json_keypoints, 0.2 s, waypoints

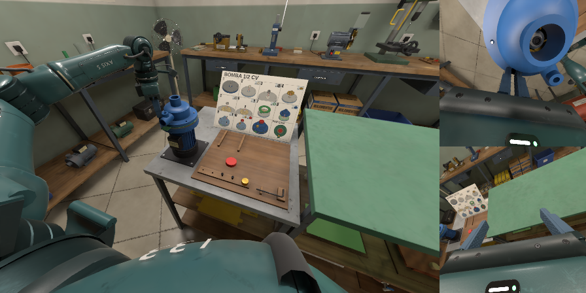R 214 -502 483, 86 4 -50, -4 -99 -14, 110. L 497 422 209, 0 -1 -100, -76 -65 1, 9. Base. Head 20 42. Camera 107 29 495, 69 26 -67, 35 -94 0
{"right": {"points": [110.4, -507.3, 543.0, 216.3, -438.0, 492.1, 211.7, -566.5, 473.4]}, "left": {"points": [497.7, 423.0, 329.1, 486.3, 412.2, 209.3, 507.9, 430.9, 209.0]}, "base": [0.0, 0.0, 0.000], "head": [0.355, 0.741]}

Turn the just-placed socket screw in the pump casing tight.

{"right": {"points": [110.5, -507.0, 543.3, 216.3, -437.6, 492.2, 211.8, -566.2, 473.6]}, "left": {"points": [500.4, 425.2, 329.1, 490.5, 422.3, 209.2, 510.2, 426.2, 209.1]}, "base": [0.0, 0.3, 0.000], "head": [0.353, 0.741]}
